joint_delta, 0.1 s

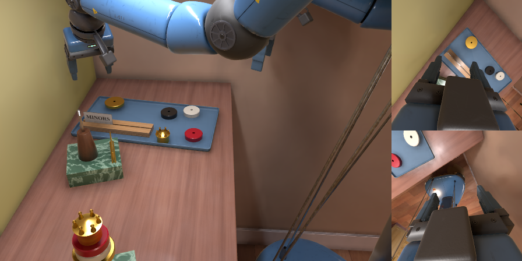R joints 3 -20 127 0 -102 -2, 324 -225 154, 8 0 -100, 0 -100 0, 94. L joints -11 30 67 13 -74 -32, 675 47 176, 33 -29 -90, -66 -75 0, 70. Torso joints 830. Camera 152 677 561, 30 -75 -58, -93 -38 1

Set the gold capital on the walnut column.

R500500500500500500500 L463546438513522481500
